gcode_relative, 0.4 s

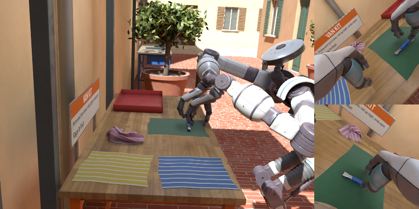R 704 103 927, 0 -1 -100, 100 1 0, 31, tips 21 32 153, 30 84 155, 6 84 154. L 673 354 964, 0 1 -100, -97 24 0, 40, tips 21 -28 153, 30 -88 154, 6 -88 154. Base. Camera 882 1900 1459, 0 -97 -26, -100 -2 4

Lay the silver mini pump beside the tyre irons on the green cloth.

T1 G91 G1 X-2.9 Y-43.7 Z11.7 A0.1 B-0.1 C-1.8 S35.5
T1 M100 (thumb) 0.1 -1.8 -0.2
T1 M100 (index) 0.0 1.2 0.0
T1 M100 (middle) 0.0 1.5 0.0
